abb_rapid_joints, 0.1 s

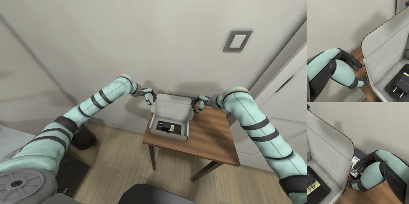R joints 50 32 -26 104 77 -93 73, 540 -60 943, -12 41 -91, 97 25 -2, 28, tips 12 19 104, 18 60 105, 4 59 105. L joints 46 52 -26 107 86 -79 64, 537 157 942, -10 -41 -91, -97 22 1, 28, tips 12 -19 105, 17 -59 105, 4 -59 106. Torso joints 227. Base. Camera 153 25 1353, 67 23 -71, 28 -96 -4
T_ROB_R: MoveAbsJ [50.3,32.5,-26.0,104.4,76.9,-92.8,72.6], vmax, fine, tool0;
T_ROB_R: g_MoveTo 28.1;
T_ROB_R: Set_thumb [12.0,18.8,104.2];
T_ROB_R: Set_index [17.8,59.7,105.4];
T_ROB_R: Set_middle [3.6,59.4,105.2];
T_ROB_L: MoveAbsJ [45.9,52.0,-26.4,107.4,86.2,-79.4,64.4], vmax, fine, tool0;
T_ROB_L: g_MoveTo 27.6;
T_ROB_L: Set_thumb [12.1,-19.0,104.8];
T_ROB_L: Set_index [17.4,-59.2,105.5];
T_ROB_L: Set_middle [3.5,-59.4,105.5];
Set_torso [226.9];
Set_base [0.0,0.0,0.0];

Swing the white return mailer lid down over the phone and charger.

T_ROB_R: MoveAbsJ [50.6,31.5,-27.2,105.2,75.7,-93.3,74.6], vmax, fine, tool0;
T_ROB_R: g_MoveTo 28.5;
T_ROB_R: Set_thumb [12.1,18.2,104.2];
T_ROB_R: Set_index [17.7,60.0,105.4];
T_ROB_R: Set_middle [3.4,59.2,105.1];
T_ROB_L: MoveAbsJ [46.0,51.4,-27.3,109.0,84.9,-79.8,66.9], vmax, fine, tool0;
T_ROB_L: g_MoveTo 27.9;
T_ROB_L: Set_thumb [12.6,-19.0,104.9];
T_ROB_L: Set_index [17.5,-59.7,105.6];
T_ROB_L: Set_middle [3.3,-59.0,105.5];
Set_base [0.0,-0.1,0.0];
